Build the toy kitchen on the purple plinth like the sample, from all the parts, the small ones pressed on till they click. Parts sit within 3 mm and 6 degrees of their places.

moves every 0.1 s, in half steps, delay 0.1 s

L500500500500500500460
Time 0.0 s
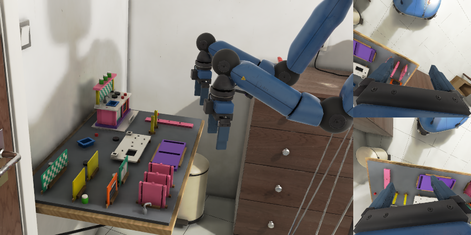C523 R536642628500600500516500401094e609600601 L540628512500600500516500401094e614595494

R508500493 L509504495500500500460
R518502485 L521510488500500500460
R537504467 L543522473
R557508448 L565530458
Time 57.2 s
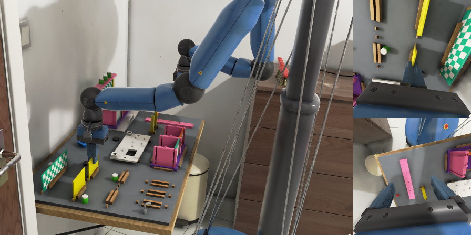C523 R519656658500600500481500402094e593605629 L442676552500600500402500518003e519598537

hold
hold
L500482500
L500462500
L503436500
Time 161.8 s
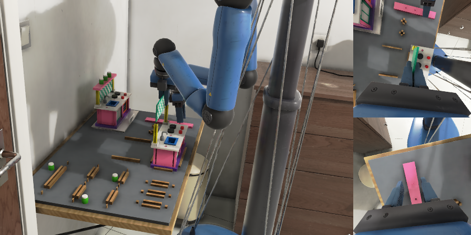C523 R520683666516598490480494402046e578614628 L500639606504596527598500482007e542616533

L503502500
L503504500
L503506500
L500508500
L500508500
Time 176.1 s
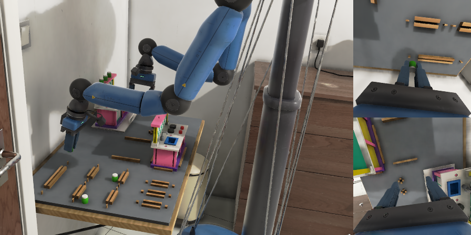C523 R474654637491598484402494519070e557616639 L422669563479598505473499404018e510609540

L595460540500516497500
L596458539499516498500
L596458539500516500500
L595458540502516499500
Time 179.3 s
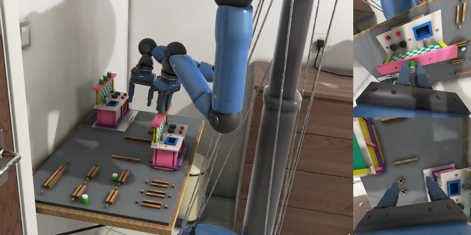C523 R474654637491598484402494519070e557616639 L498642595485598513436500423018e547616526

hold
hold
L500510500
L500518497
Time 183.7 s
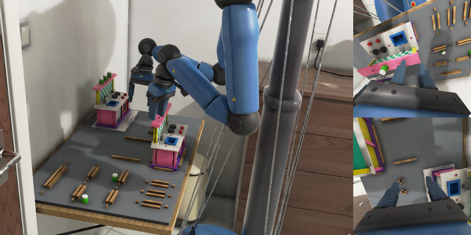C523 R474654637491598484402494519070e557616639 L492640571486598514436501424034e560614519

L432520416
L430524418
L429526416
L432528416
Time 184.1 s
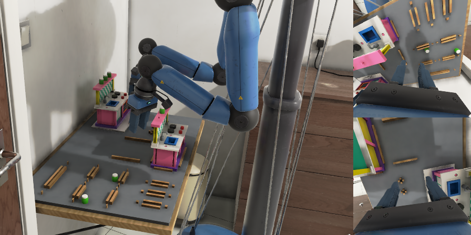C523 R474654637490598484402494519070e557616639 L477644552485598514435501424034e560614528

L433532415
L434534417
L433536418498500501500
L434540419
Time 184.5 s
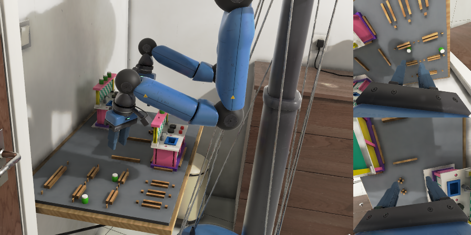C523 R474654637491598484402494519070e557616639 L463652534485598514435501424034e550616533

L436542421
L438550424
L443562430
L456574448
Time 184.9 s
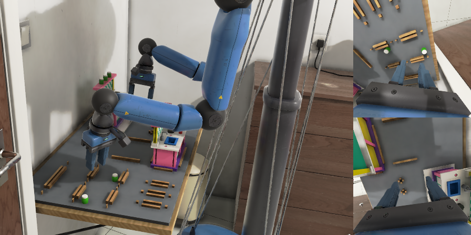C523 R474654637491598484402494519070e557616639 L449662517485598514435501424034e536616531

L472580466
L486566483
L494544492
L499526498
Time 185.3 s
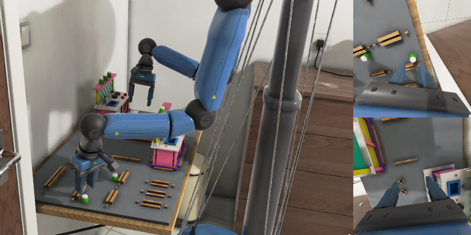C523 R474654637491598484402494519070e557616639 L444677511485598514435501424034e529615528

L500514500
L500506500
L500504500
hold
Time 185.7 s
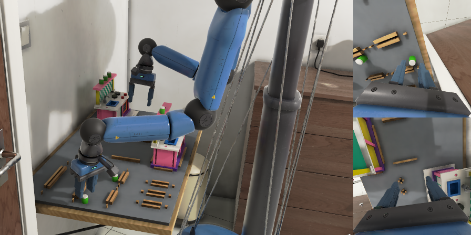C523 R474654637491598484402494519070e557616639 L444680511484598513435500424034e528615528

hold
hold
L500512500
L500526500
L500530500
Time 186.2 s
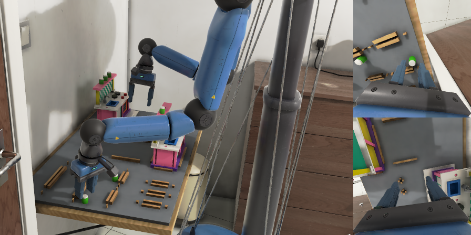C523 R474654637491598484402494519070e557616639 L444681511484598513435500424034e528615528

L498526501
L498516501
L500504500500500503500
hold
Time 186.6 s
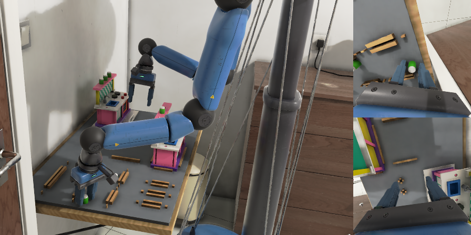C523 R474654637491598484402494519070e557616639 L443687511485598513435500424034e527615527

L503500500500500500466
L500500500
hold
hold
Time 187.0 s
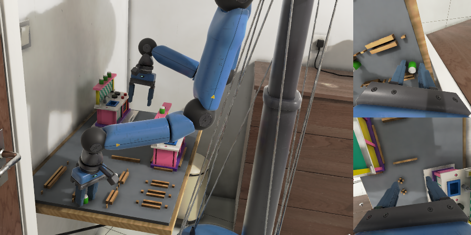C523 R474654637491598484402494519070e557616639 L444687511484598513435500424034e528615527

hold
hold
hold
hold
L501484502
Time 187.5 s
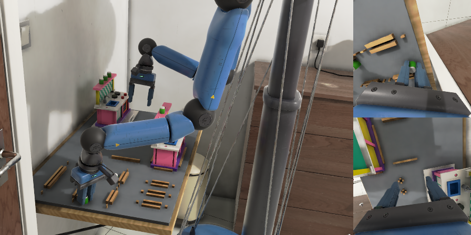C523 R474654637491598484402494519070e557616639 L443687511484598513435500424018e528615527

L503464503
L513440515
L524422532
L538426551
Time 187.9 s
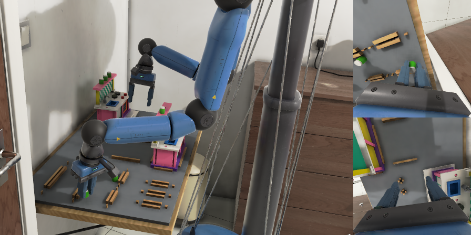C523 R474654637491598484402494519070e557616639 L444679512484598513435500424018e530615528

L551440569
L558450577
L557454580
L559456581
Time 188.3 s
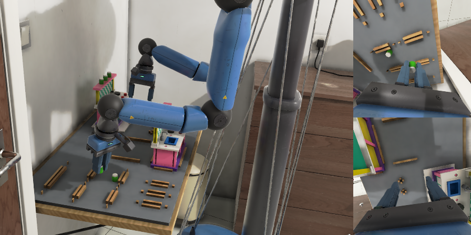C523 R474654637491598484402494519070e557616639 L455665526483598513435499424018e543616532

L559456579
L559456579
L559456581
L559456581
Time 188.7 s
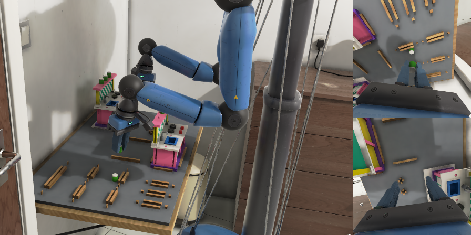C523 R474654637491598484402494519070e557616639 L467655543483598513435499424018e555615532

L560454580
L559454579
L557456580
L559456581
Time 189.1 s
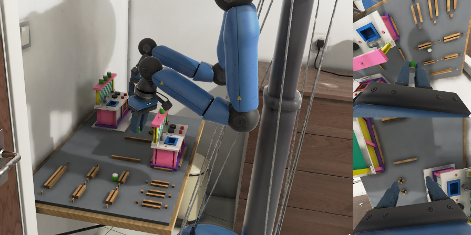C523 R474654637491598484402494519070e557616639 L480645560483598513435499424018e560614526

L557458580
L552468571
L545480562
L528502539
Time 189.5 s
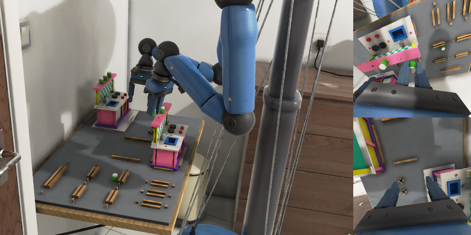C523 R474654637491598484402494519070e557616639 L492636577483598513435499424018e556615521

L514522520
L504522507
L501514502
L500508500
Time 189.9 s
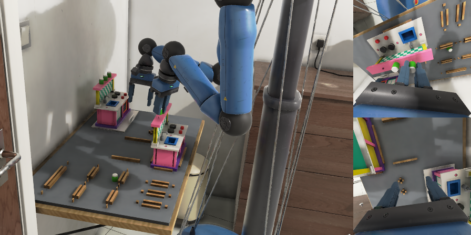C523 R474654637491598484402494519070e557616639 L496639582484598513435500424018e554615520

hold
hold
L500500500
hold
hold
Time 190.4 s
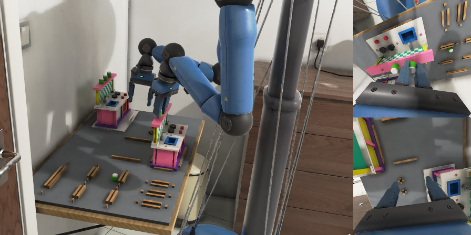C523 R474654637491598484402494519070e557616639 L496640582484598513435500424018e554615520

hold
L501504502
L503510503499500498500
L503512500
L500512500
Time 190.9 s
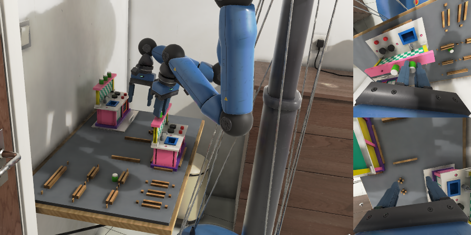C523 R474654637491598484402494519070e557616639 L496641582484598513435500424018e555614519

L500508500
hold
hold
hold
L502510499
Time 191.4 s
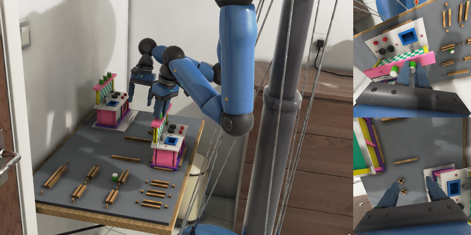C523 R474654637491598484402494519070e557616639 L496642582484598513435500424018e555614519

L503518497
L503524497
L503530495
L503532495
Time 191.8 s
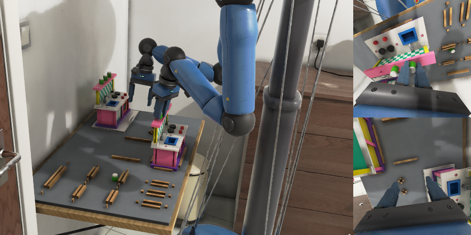C523 R475654637490598484402493519070e557616639 L497643583483597514435500424018e555614518

L502530496
L500520497498500494500
L499510498
L499508498
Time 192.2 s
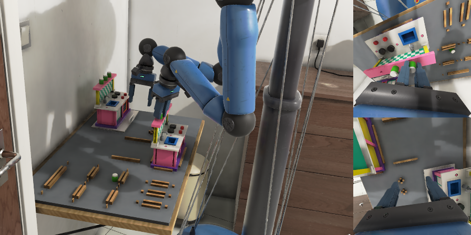C523 R474654637490598484402494519070e557616639 L497643583483598514435500424018e556614518

hold
hold
L500500500500500500500
hold
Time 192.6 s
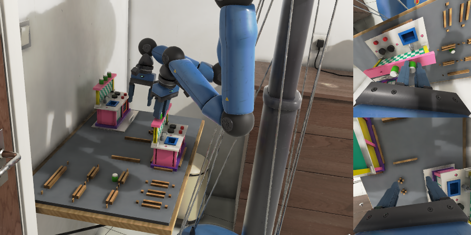C523 R474654637490598484402494519070e557616639 L496643583484598514435500424018e555614519

hold
L500500500
hold
L500500500500500500511
hold
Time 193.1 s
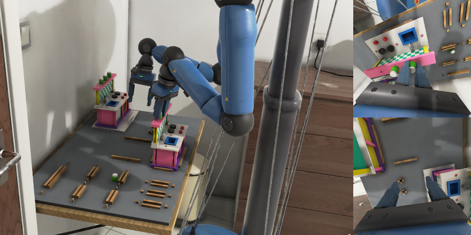C523 R474654637491598484402494519070e557616639 L496643583484598514435500424018e555614519

L500500500
hold
hold
hold
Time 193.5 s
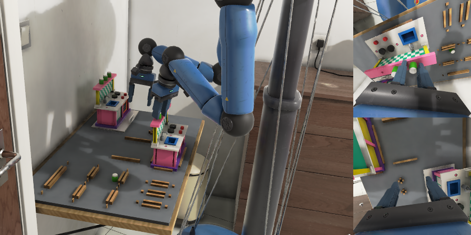C523 R474654637491598484402494519070e557616639 L496643583484598514435500424029e555614519

hold
hold
hold
hold
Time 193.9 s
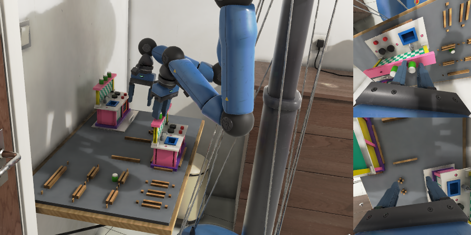C523 R474654637491598484402494519070e557616639 L496643583484598514435500424029e555614519

hold
L489502509
L477500519
L466490528
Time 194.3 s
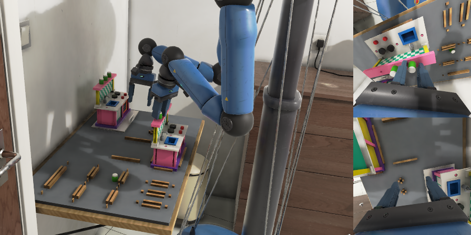C523 R474654637491598484402494519070e557616639 L495643583484598514435500424029e554615520

L462480532499500498505
L471474519
L483478501499498498500
L473504484496492493500
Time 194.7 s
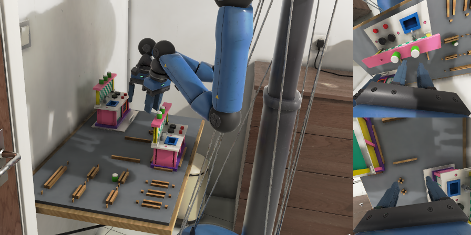C523 R474654637491598484402494519070e557616639 L488639589485598513435500424029e547616528

L455530472493486485500
L438548464492482481500
L428556459490478479500
L432560450488478476500
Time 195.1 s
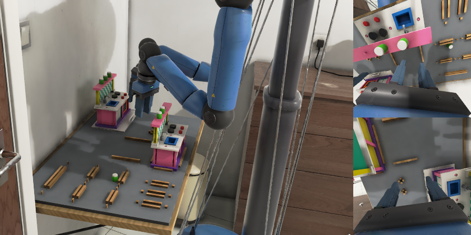C523 R474654637490598484402494519070e557616639 L479644584494599508443503418034e541616534

L440560441488478476500
L452560431488476476500
L465560422488476476500
L480560415486478478500
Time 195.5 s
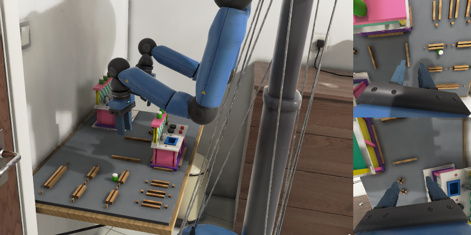C523 R474654637491598484402494519070e557616639 L466658571512599500459505409034e530615538

L492558413488478479500
L496554415488478479500
L498550420489482481500
L499542446492488488500
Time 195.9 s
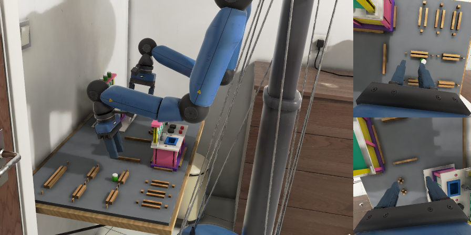C523 R474654637491598484402494519070e557616639 L463671552530595495476502403034e523614537

L499534472495494494500
L501522489497498497500
L500514497
L500508500
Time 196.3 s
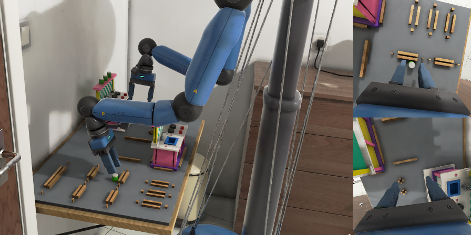C523 R474654637491598484402494519070e557616639 L462678544537593493482500402034e519613536

L500504500
hold
hold
L500500500
hold
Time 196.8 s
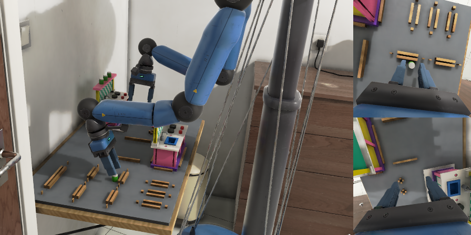C523 R474654637491598484402494519070e557616639 L462680544537593493482500402034e519613536

hold
L500514500
L500526500500498500500
L500530500
L500528500
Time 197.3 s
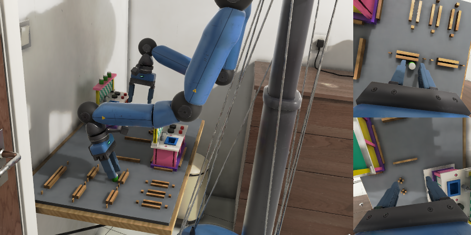C523 R474654637491598484402494519070e557616639 L462684544537593493483500402034e518613536

L500518500
hold
hold
L500500500500500500466
hold
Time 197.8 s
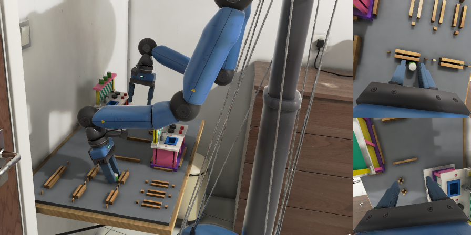C523 R474654637491598484402494519070e557616639 L462687544537593493483500402034e517612536

hold
hold
hold
hold
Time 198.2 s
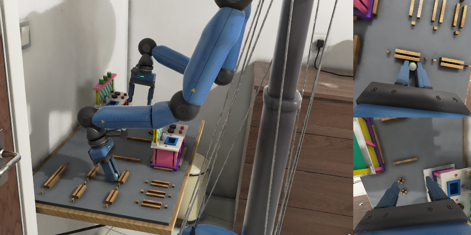C523 R474654637491598484402494519070e557616639 L462687544537593493483500402018e517612536

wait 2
L500482500
L501468502
L501464510500496500500
L498466525500488500500
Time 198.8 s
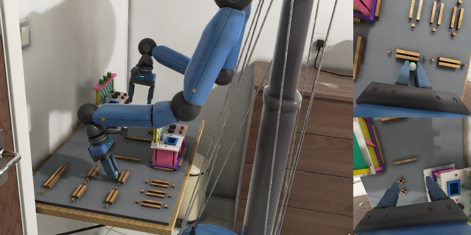C523 R474654637491598484402494519070e557616639 L462683544537593493483500402018e518613536

L496466548500478500500
L494466568500470500500
L492464577500464500500
L491464579502462499500
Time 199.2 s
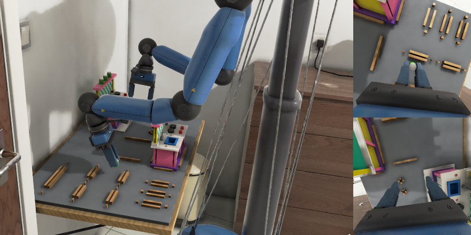C523 R474654637491598484402494519070e557616639 L461676554537593499498499400018e517612538

L492462580502462499500
L495462578500464500500
L500464574501464502500
L504464570503462500500
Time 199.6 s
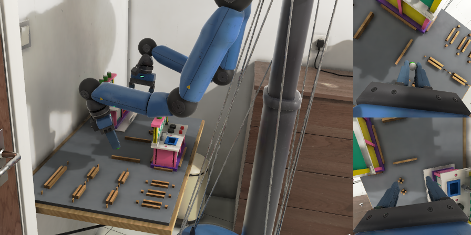C523 R474654637491598484402494519070e557616639 L460668571536593509526499403018e515611541

L510462565502462499500
L518462558500462500500
L527464553500462500500
L533464551502464499500
